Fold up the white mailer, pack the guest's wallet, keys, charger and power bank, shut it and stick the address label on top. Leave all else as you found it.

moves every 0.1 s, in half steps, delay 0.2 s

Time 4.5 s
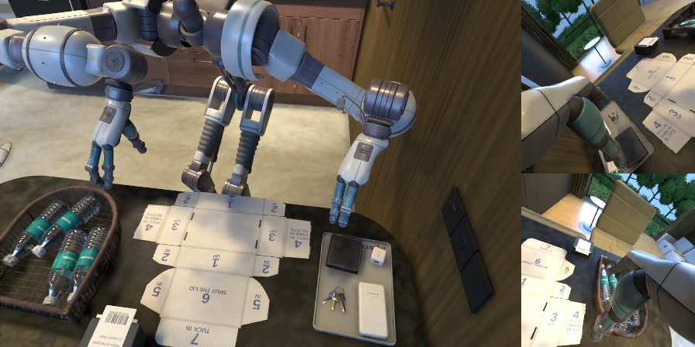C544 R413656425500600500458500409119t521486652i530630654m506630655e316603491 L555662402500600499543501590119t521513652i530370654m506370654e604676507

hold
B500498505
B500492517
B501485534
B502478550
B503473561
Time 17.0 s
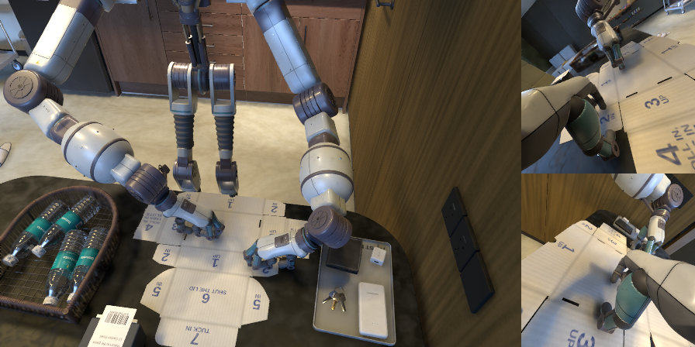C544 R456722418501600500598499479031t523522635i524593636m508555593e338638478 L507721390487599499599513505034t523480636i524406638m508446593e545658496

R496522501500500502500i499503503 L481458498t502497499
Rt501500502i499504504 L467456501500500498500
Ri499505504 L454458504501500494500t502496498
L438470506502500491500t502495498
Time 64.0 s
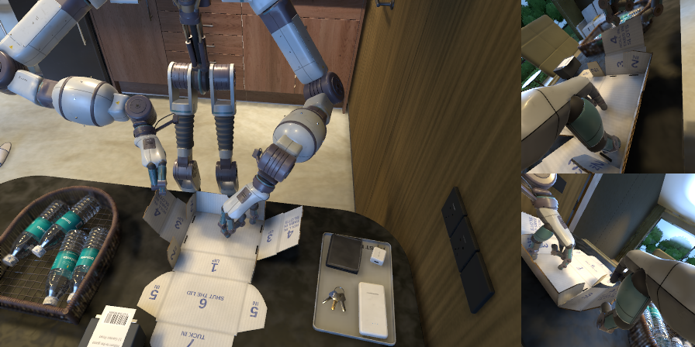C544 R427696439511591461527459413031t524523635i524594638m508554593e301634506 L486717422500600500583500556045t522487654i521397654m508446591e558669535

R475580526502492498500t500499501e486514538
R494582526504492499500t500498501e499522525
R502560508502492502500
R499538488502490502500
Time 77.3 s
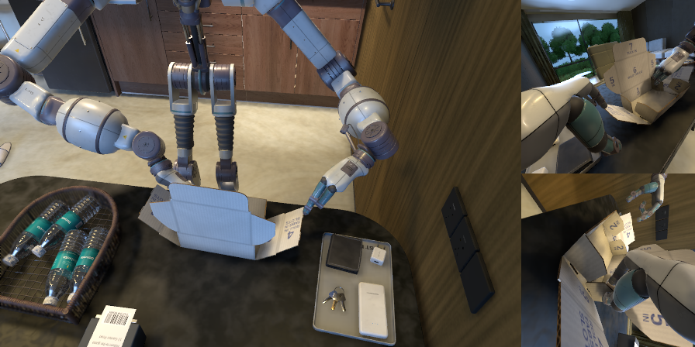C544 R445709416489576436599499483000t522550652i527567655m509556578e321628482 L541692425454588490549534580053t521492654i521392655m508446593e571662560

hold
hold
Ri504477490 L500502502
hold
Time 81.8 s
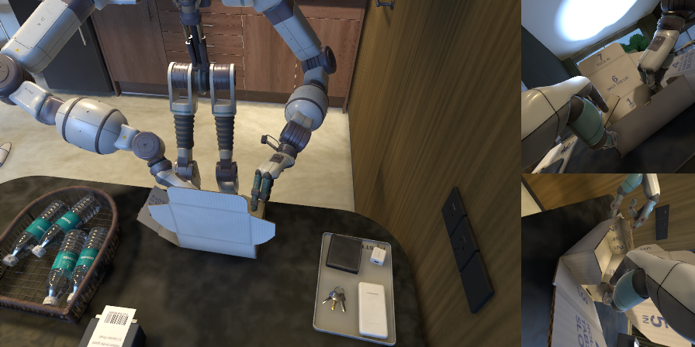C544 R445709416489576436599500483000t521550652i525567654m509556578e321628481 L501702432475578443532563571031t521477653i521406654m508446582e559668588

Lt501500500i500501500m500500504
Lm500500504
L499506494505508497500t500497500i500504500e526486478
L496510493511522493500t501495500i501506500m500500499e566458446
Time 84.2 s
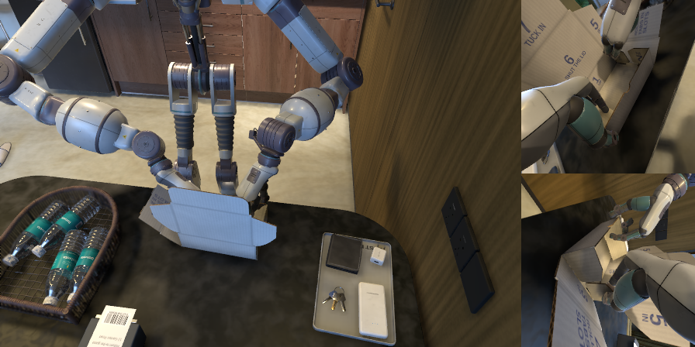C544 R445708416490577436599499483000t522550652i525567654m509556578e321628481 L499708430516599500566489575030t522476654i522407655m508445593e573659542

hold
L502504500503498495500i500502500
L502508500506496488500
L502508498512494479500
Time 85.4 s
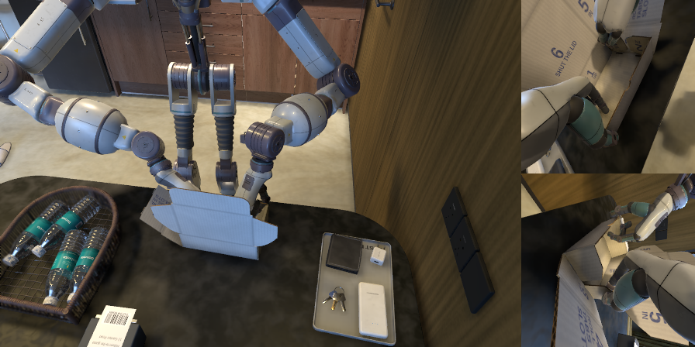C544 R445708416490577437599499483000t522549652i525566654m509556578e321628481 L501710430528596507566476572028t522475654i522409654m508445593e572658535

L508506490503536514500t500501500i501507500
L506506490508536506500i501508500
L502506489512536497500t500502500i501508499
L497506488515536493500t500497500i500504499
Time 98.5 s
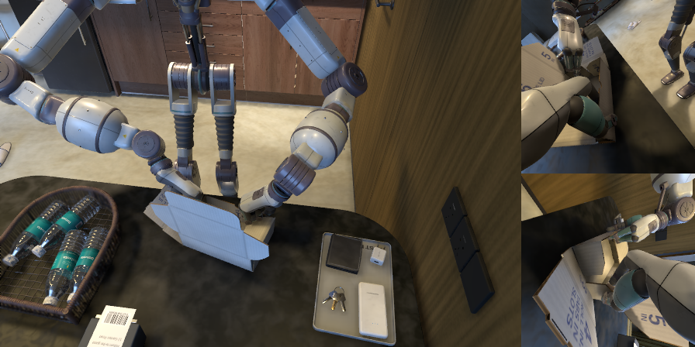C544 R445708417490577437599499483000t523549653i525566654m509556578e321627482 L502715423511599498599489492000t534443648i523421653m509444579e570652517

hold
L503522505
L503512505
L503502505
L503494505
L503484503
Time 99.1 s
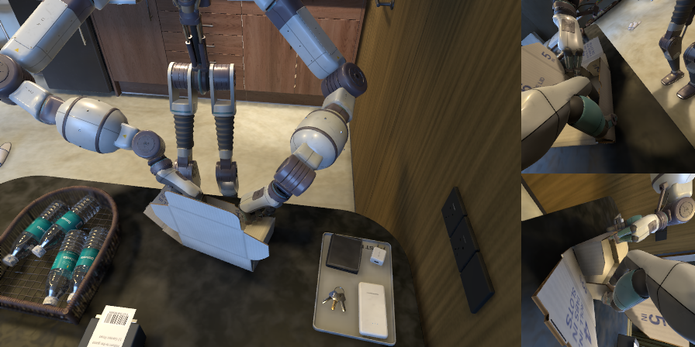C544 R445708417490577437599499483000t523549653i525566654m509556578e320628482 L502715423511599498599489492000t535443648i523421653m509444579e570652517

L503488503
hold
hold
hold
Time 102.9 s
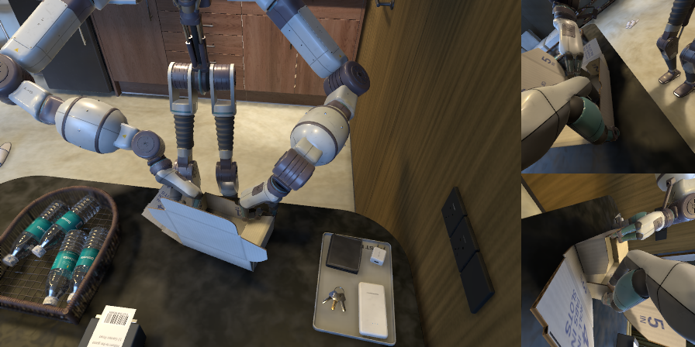C544 R445708416490577437599499483000t522549653i525566654m509556578e320627481 L502710424514599498599486491019t526469655i522414655m509445593e571650516

L496506501
L497510503t495491498
L497514503t495490498
L498514500
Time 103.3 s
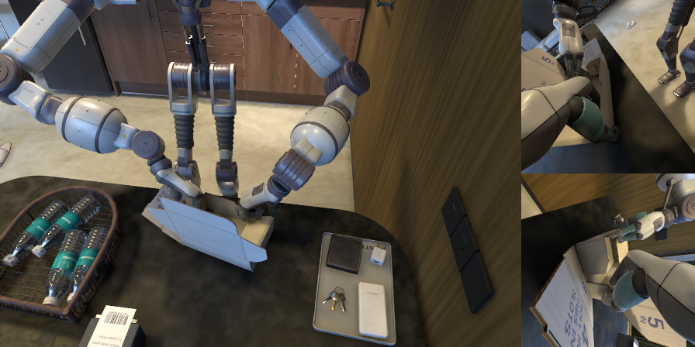C544 R445708416490577437599499483000t522549653i525566654m509556578e320627481 L502711423514599498599486491018t526468655i522413656m509445593e571650516

L498516500t495492499
L500516502
L500518502
L501520504t495491499
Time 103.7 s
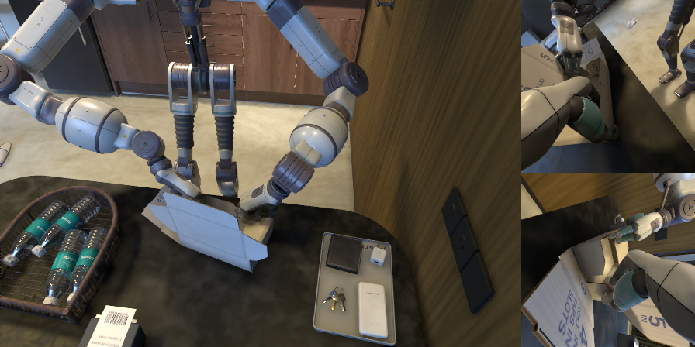C544 R445708416489577437599499483000t523549653i525566654m509556578e321627482 L502713423513599497599486491017t526466655i522412656m509445592e571651517

L501520504
Lt495491498
Lt495490498
hold
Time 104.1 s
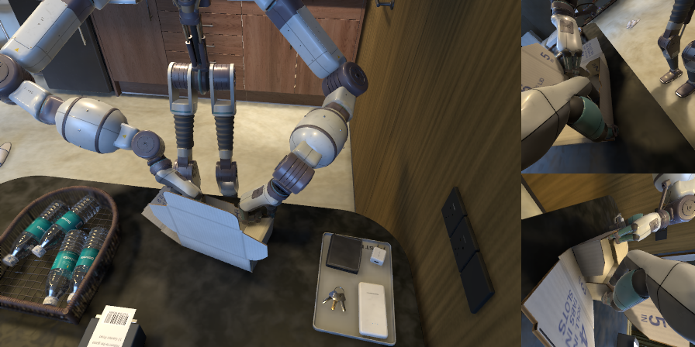C544 R445708416490577436599499483000t522549653i525566654m509556578e321627482 L502714423513599498599487491015t527464655i522412656m509446592e570651517

hold
L501510504
L501504504
L500496502
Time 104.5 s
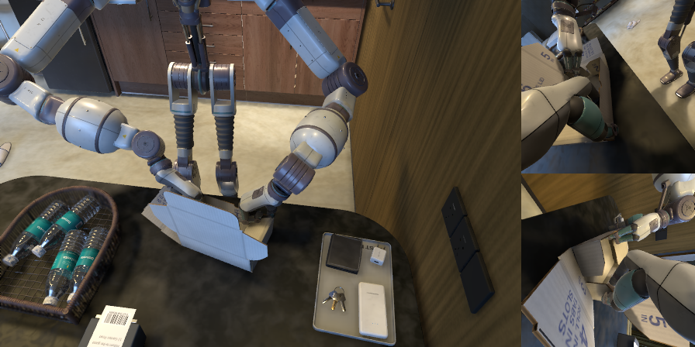C544 R445708417490577436599499483000t522549653i525566654m509556578e321628482 L502714423512599498599487491013t527463655i522412656m509446592e570651517

L500490502
hold
Lt494492499i501505499
Rt505523491i504478490 L499500504t495493497i502510498
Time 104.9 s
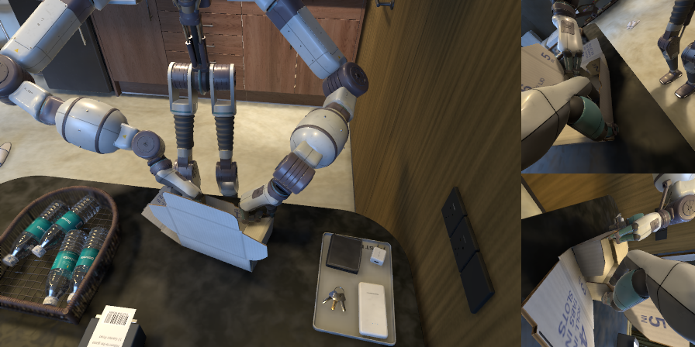C544 R445708416489577436599499483000t523549653i525566654m509556578e320627481 L502712423513599498599487491013t527462655i522411656m509445592e571651517

Lt496481494i503521495m500500497
Lt497470488i505532490m500500496
L500504502t498464485i507538486
L501512504t497470487m500500496
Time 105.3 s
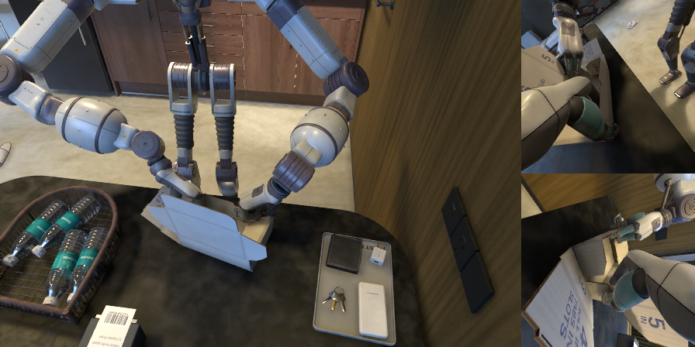C544 R445708416490577437599499483000t522549653i525566654m509556578e320627482 L502712423513599498599487491008t528458653i522414655m509445591e571650517

L503520503t495477490i506533488m500500496
L503524505t491482492m500500496
L503524503m500500496
L501524504
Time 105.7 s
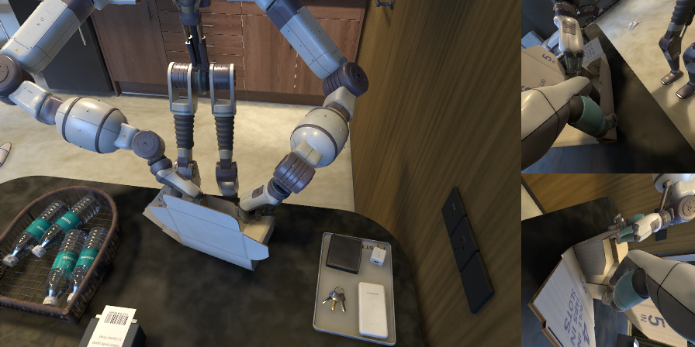C544 R445708417490577437599499483000t522549653i525566654m509556578e321628482 L502714423512599498599488492000t536444648i525421653m509445586e570651517

L503530503m500500496
L503532505
hold
Lm500499498
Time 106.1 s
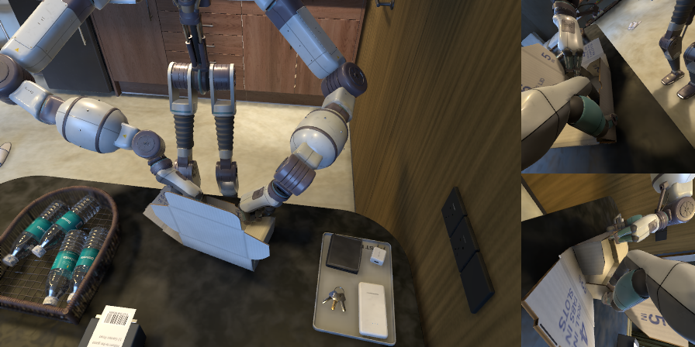C544 R445708417490577437599499483000t522549653i525566654m509556578e321628482 L501715423511599498599489492000t536443648i524424653m509445581e570652517

hold
L505526505
L505516505
L505504505
L505494503
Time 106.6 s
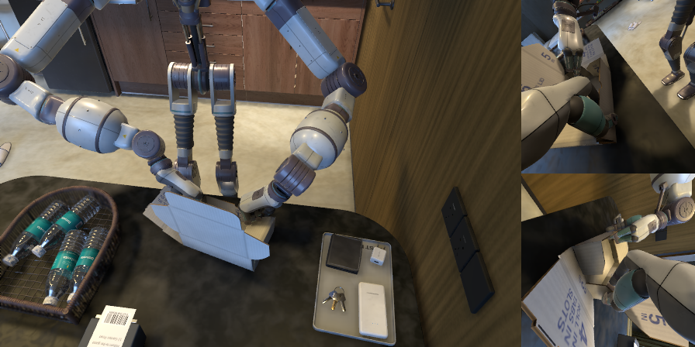C544 R445708417490577437599499483000t522549653i525566654m509556578e321628482 L501715423511599498599489492000t537443648i524425653m509444579e570652517

L505484503
L503486503
L503496503
hold
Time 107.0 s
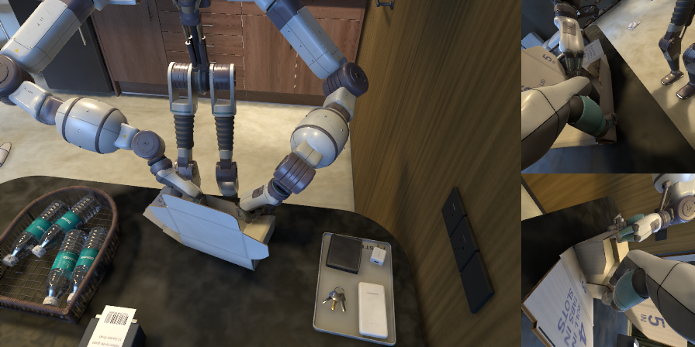C544 R445708417490577437599499483000t522549653i525566654m509556578e320628481 L502712423512599498599488492000t537443648i524425653m509444579e571651517

hold
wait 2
L503512505
L503520505
L503526503
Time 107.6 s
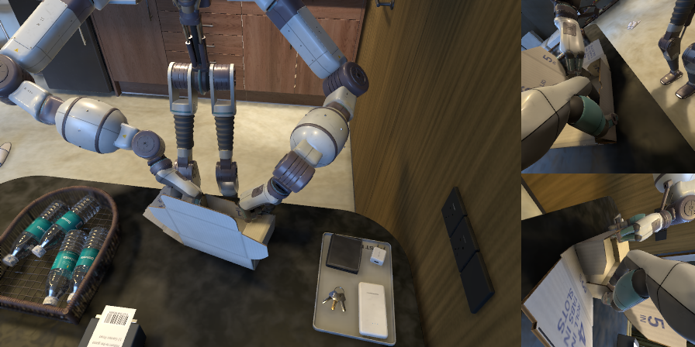C544 R445708417490577437599499483000t522549653i525566654m509556578e320627481 L502712423512599498599487492000t537443648i524425653m509444579e571651517

L501526504
L501526504
L501530506
L501532506
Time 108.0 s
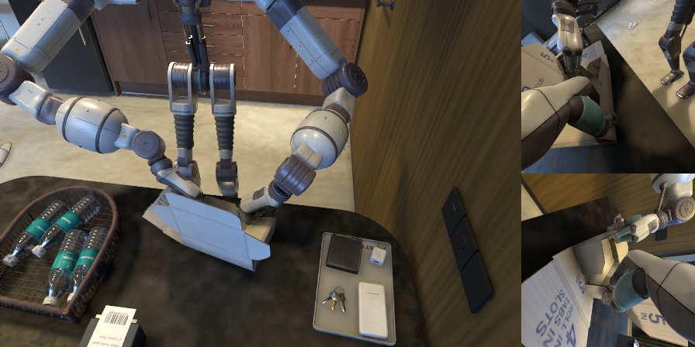C544 R445708417490577437599499483000t522549653i525566654m509556578e321627482 L502715423511599497599489492000t537443648i524425653m509444579e570652517

hold
hold
R502500498500500500500
hold
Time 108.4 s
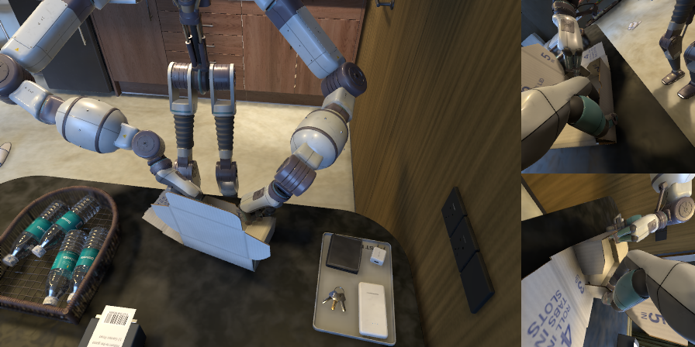C544 R445708417490577437599499483000t522549653i525566654m509556578e321628482 L502715423510599497599489492000t537443648i524426652m509444579e570652517

hold
hold
R499502494t505520493i503481492
Rt502509497i501492497
Rt501500500i501500500
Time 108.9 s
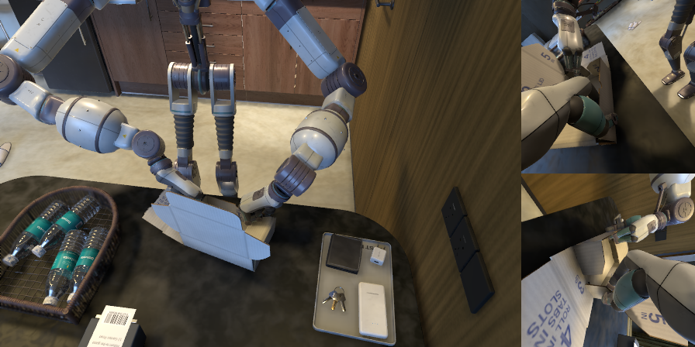C544 R445708417490577437599499483000t522549653i525566654m509556578e320628482 L502715423510599497599489492000t537442648i524426652m509444578e570652517

Rt500499500i500501500
Ri500501500
R501502496t501500500
Rt501498500i500502500
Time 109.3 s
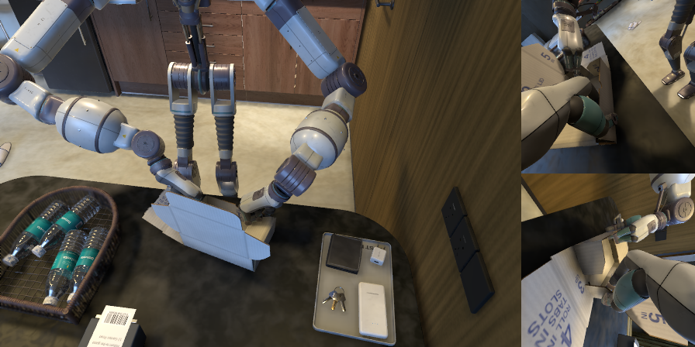C544 R445708417490577436599499483000t521547653i525568654m509556578e320628482 L502715423511599497599489492000t537443648i524426652m509444578e570652517

Rt500494500i499506500m500500502
Rt500493500i499508500m500498505
Rt499496500i499505501m500498510
R502500498m500499505
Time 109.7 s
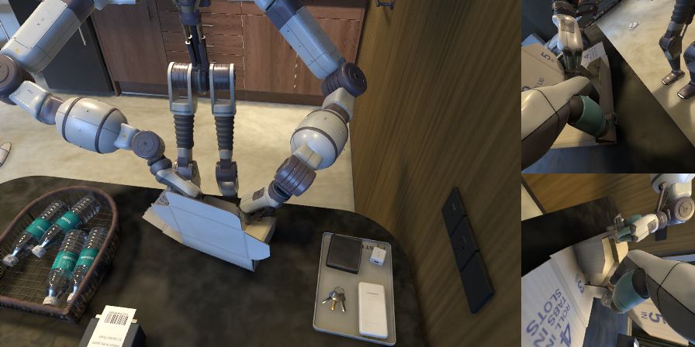C544 R445708417490577436599499483002t522542653i524573654m509555581e320628482 L502716423511599497599489491000t537443648i525429651m509444578e570652517

R503486512m500500503
R504468528m500500503
R511454532505504497500m500500503
R518452527513510493500m500500503
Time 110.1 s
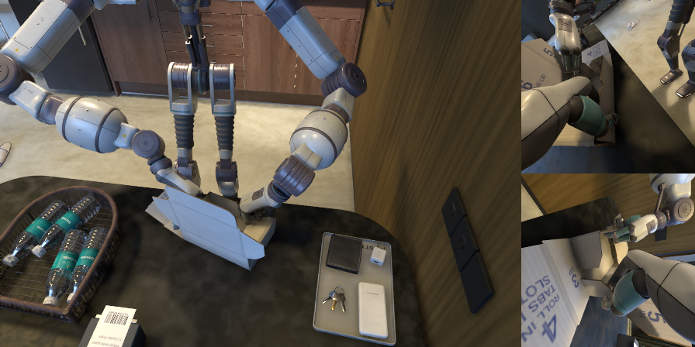C544 R445706419490576436599499483004t521540653i524575655m509554587e319627482 L502716423511599497599488490000t538442648i525429651m509444578e570652517

R523456513520514489500m500500503e507478484
R526464498524516486500e512480481
R531472485525516482500m500500502e518488480
R538484479526516480500e524498480
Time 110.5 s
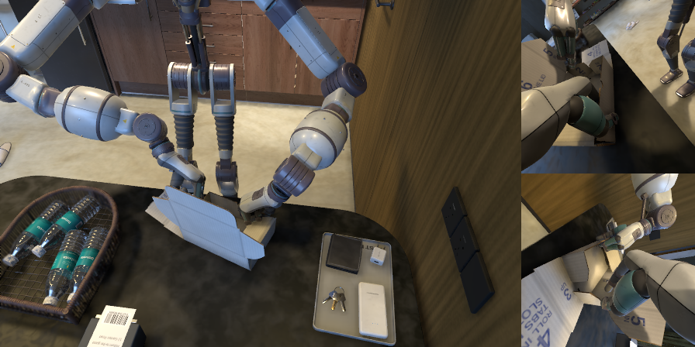C544 R449696424490583445597495476004t521540653i524575655m509554591e320623480 L502716423511599497599488490000t538443648i525429651m509444578e570652517

R550488468525514476500
R564494459523512474500
R572504455520510473500
R575506452520508471500
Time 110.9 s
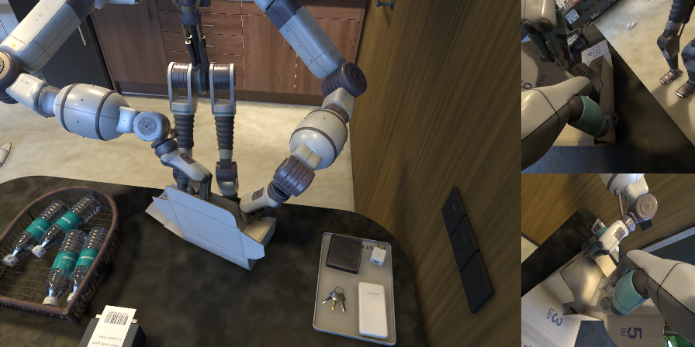C544 R458693420499593462592486464004t521540653i524575655m509554592e327624475 L502716423511599497599488490000t538443648i525429651m509444578e570652517

R575512452520508471500e554522484
R573518453518508471500e558524485
R565534461515506476500
R551550472513504483500
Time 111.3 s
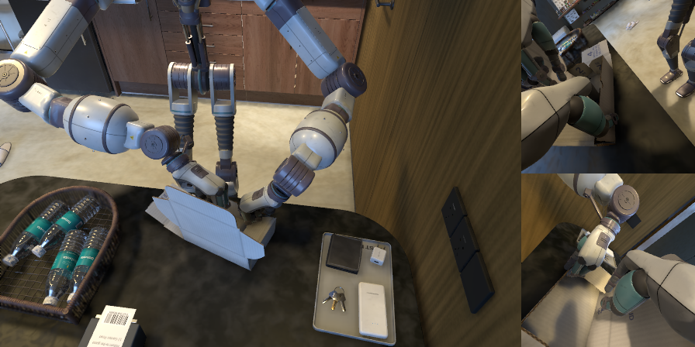C544 R475694412516596477585475454004t521540653i524575655m509554592e339628471 L502716423512599497599488490000t538443648i525429651m509444578e570652517

R531542483508504490500
hold
hold
hold
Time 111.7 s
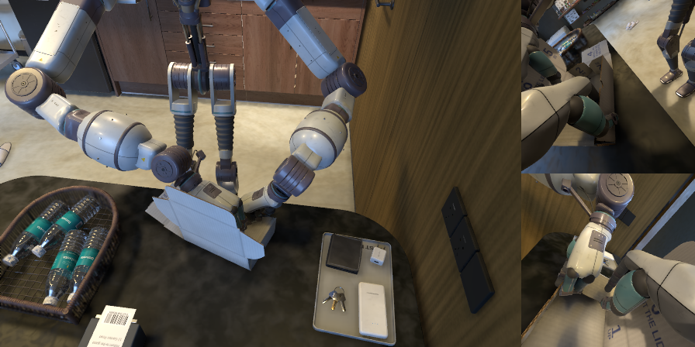C544 R485701407526595484581470449004t521540653i524575655m509554592e346633471 L502716423511599497599488490000t538442648i525429651m509444578e570652517

hold
R502504498
hold
R502504498
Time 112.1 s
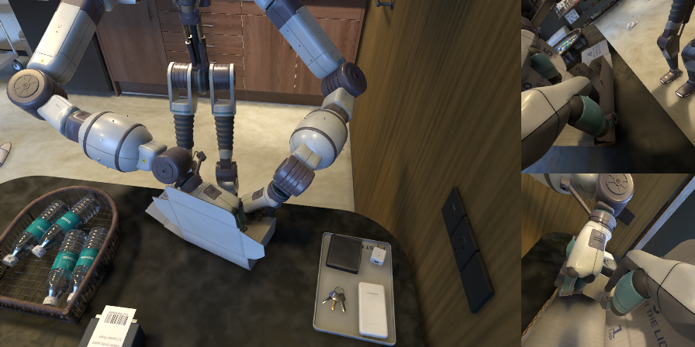C544 R485701407526595483581469449004t521540653i524575655m509554592e346633471 L502716423511599497599488490000t538442648i525429651m509444578e570652517

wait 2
R502514502500508500500
R503526505500516500500
R505530503500514500500
R507522496 L505524503503500495500t492483493
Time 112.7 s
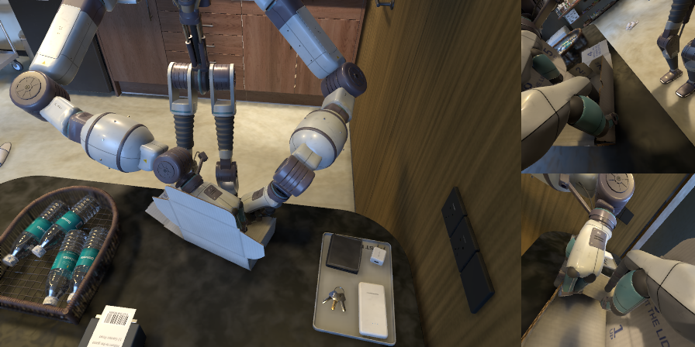C544 R485704408525595482578470445004t521540653i524575655m509554592e347639475 L502716423511599497599488490000t538442648i525429651m509444578e570652517

L505518505504494499500t492494498i502512496m500500502
L506510507505486503500t489517504i498494502m500501505
R500506498 L507502511504480507500t488533505i497481503m500502511
Ri499502500 L509496510502480508500t487535505i497478503m500501507
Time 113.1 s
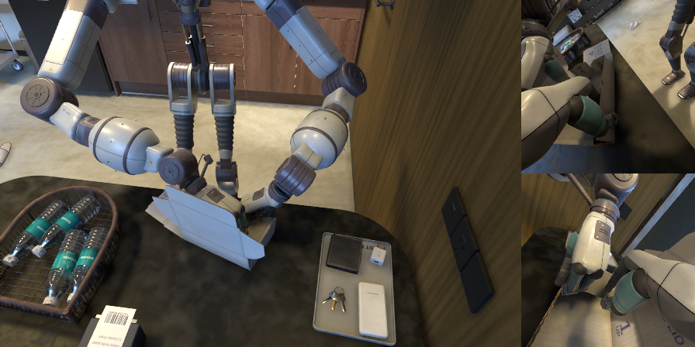C544 R486706407525595481576469443003t521540653i524574655m509554592e348643477 L502716424509600499599490495000t537444648i525428652m509445581e570652519

L505492505499486506500t487528501i498481501
Lt492511500i499494500m500500504
Lt497500500i500501500m500500505
Lt501495500i500503500
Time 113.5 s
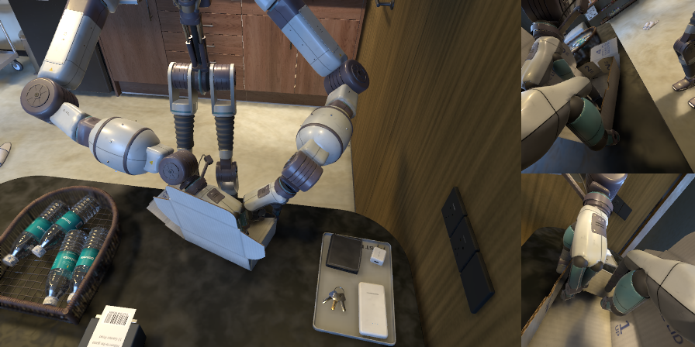C544 R486706407524595481576469443004t521540653i524575655m509554592e348643477 L503714425505600500600495506036t520481653i522405654m509446589e573652523

hold
Lt501498500m499500502
hold
Lm499499502
hold
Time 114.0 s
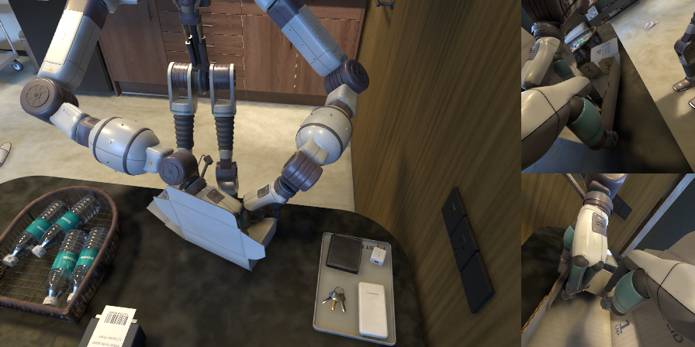C544 R485706407524595481576469443004t521540653i524576655m509554592e348643477 L503714425505600500600495506029t521477653i522408654m508446593e573652523

Lm500499501
R500502502
hold
R498502502
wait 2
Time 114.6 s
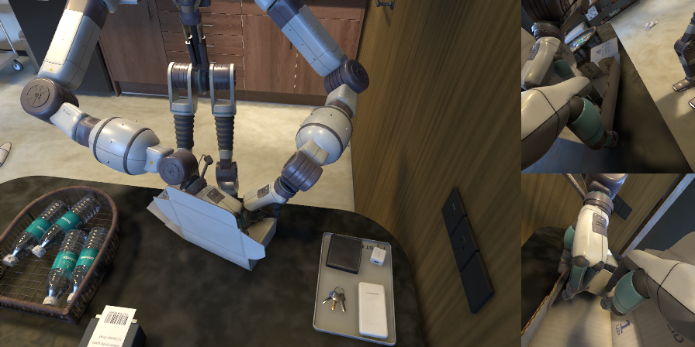C544 R485706407524595481576469443004t521540653i524576655m509554592e348643477 L502714425505600500600495506030t521477653i522407654m508445593e573652523

hold
R506504499502502500500 Lm501500501
R510504498 L498502502
R508504498 L488496511501502506500
L480482521500502510500m500500499
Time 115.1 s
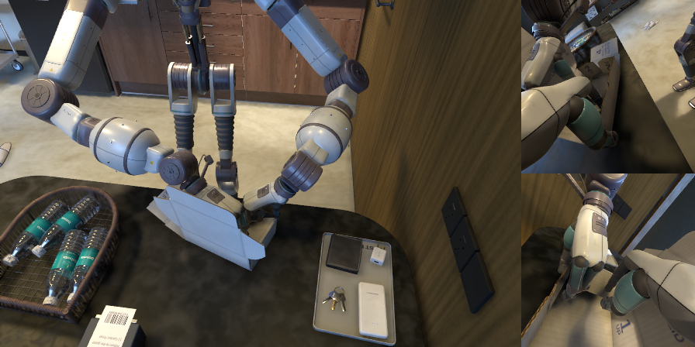C544 R486706407524595482576469442004t521540653i524576655m509554592e349643477 L502715425505600500600495506030t521477653i522407654m509445594e573652523

Ri500499500 L487456523500500508500
Ri500499500 L500432518501500504500
Ri500499500 L508416506500504502500
Ri500501500 L509422496498512502500
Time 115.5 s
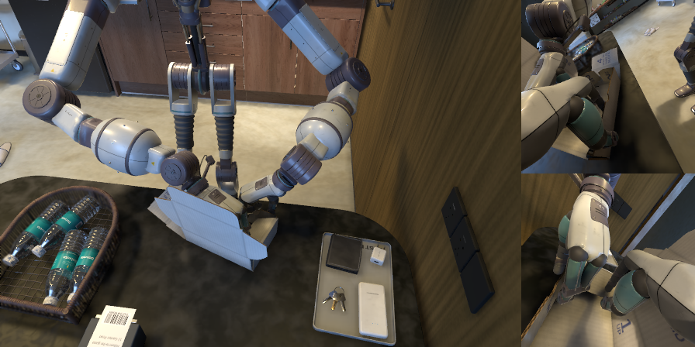C544 R487706407524595482576469442004t521540653i524575655m509554592e349643477 L500703430500600499600500504030t521477653i522408654m509445593e576650526

Ri500501500 L518448471495520505500
L523478450494528508500
L525498439492532510500
L526508441490532510500
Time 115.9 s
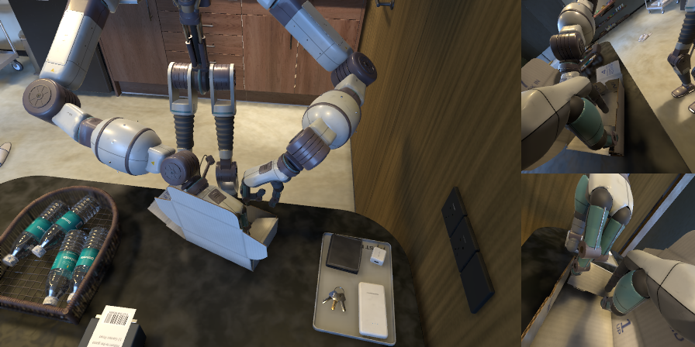C544 R486706407524595482576469442004t521540653i524576655m509554592e349643477 L503694424497600496600503491030t521477653i522408654m509445593e577646521

L519526457494522508500
L511538477497512505500
L505528493
L502510498
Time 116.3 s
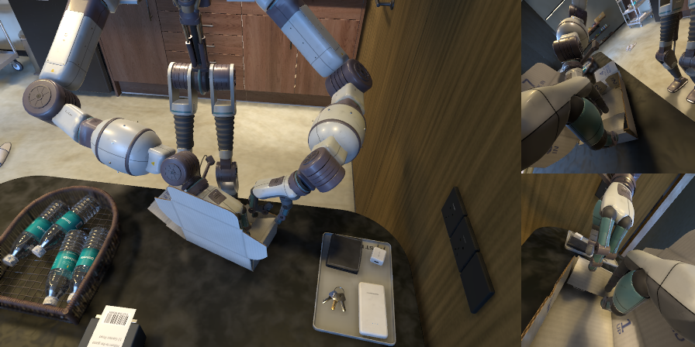C544 R487707407524595482576470442004t521540653i524575655m509554592e349643477 L507699415489599493596509474030t521477653i522408654m509445593e571648513

hold
hold
hold
hold
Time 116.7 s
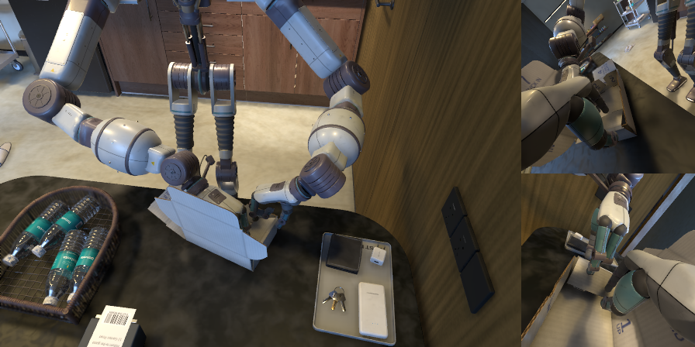C544 R487707407524595482576469442004t521540653i524575655m509554592e349643477 L507700415489599492596508474030t521477653i522408654m509445593e570648513

hold
L500498500
hold
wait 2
L502510498500500498500
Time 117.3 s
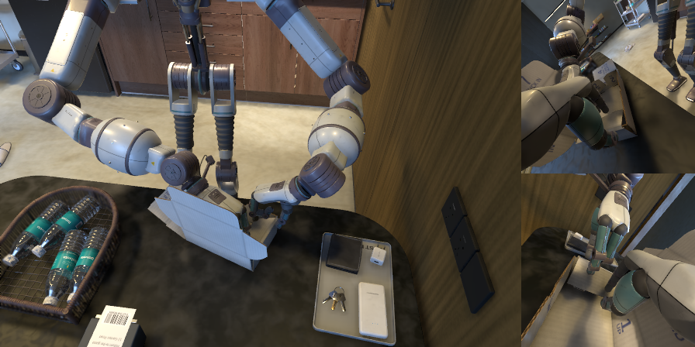C544 R487707407524595482576469442004t521540653i524575655m509554592e349643477 L507699415489599492596508474030t521477653i522408654m509445593e571648513

L503520495501500494500
L503524495501500494500
R497502503 L503522495501498494500
R476498522503500505500i499501500 L502514498
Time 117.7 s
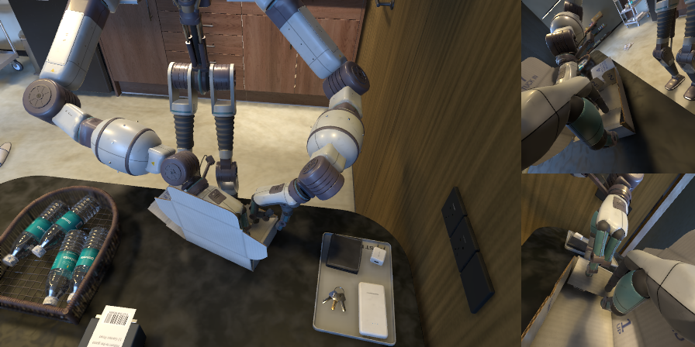C544 R487707407524595482576470442004t521540653i524575655m509554592e349643477 L507703414492599492596506474030t521477653i522408654m509445593e570648512

R452500544509500510500 L500506500500500498500
R434512560511500514500e441478511
R432532563511500514500i500499500e444484515 L498504500501500496500t500499500i500501500
R454546543508500508500 L495510497503502485500t500496500i500504500
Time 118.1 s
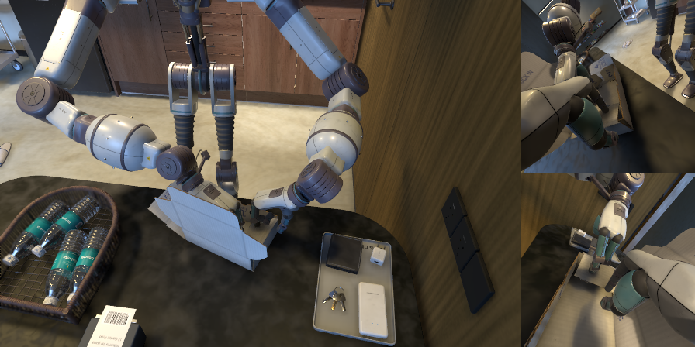C544 R478708415518597486577477441004t521540653i524576655m509554592e341641479 L508704414494600492597504474030t521477653i522407654m509445593e569649512

R482550519505498505500 L495516495506502472500
R497544505 L494518493503502467500t500496500i500499500
R500534498 L495522495498502466500t500496500
R498526500 L496524499494502464500
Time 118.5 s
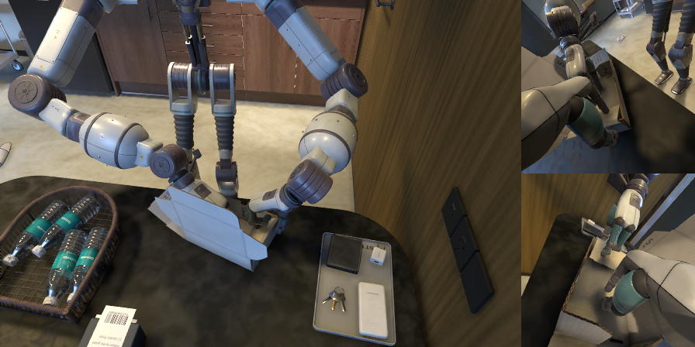C544 R471717421514598489579482441003t521541653i524575655m509554592e338643481 L507707413510599495596489473025t521473653i522410654m509446593e567647507

L496524501492502465500t500497500
Rt501497501 L497524497491504471500t500497500
L499524494493506479500t500497500i500499500
Rt502495502 L503516495495504489500t500496499i500505499
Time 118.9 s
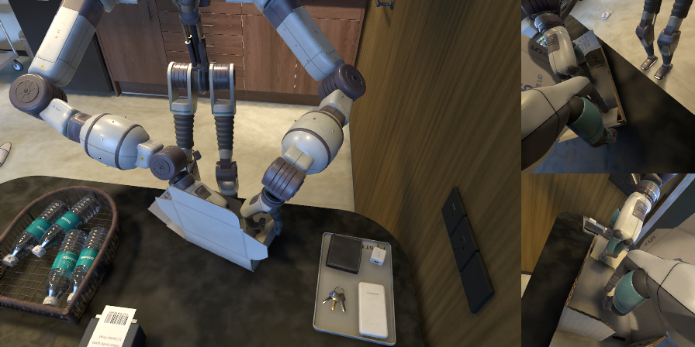C544 R471717422514599490579483441000t520544652i524575655m509554592e338642481 L507711413534594490590465473023t521470653i522407654m509446593e565647503

L505508495m500500498
Rt502495502 L505504495500500502500t501495499i501507500m500500497
R502524498t502494502 L505504495m500500497
L507504494501500504500t501496499i501507499m500500497
